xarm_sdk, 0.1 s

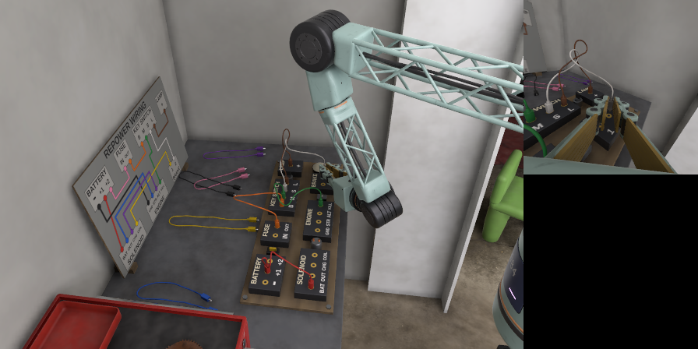R 579 -501 87, 48 -83 -28, -87 -50 0, 13. Base. Camera 528 738 1027, 17 -77 -61, -98 -18 -6
arm.set_servo_cartesian([578.7, -501.0, 86.8, 180.0, -73.8, -60.2])
arm.set_gripper_position(61)
base.move(0.0, 0.0, 0.0)

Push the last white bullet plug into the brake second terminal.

arm.set_servo_cartesian([578.7, -501.1, 77.3, 180.1, -73.8, -60.2])
arm.set_gripper_position(3)
base.move(-0.1, 0.0, 0.0)
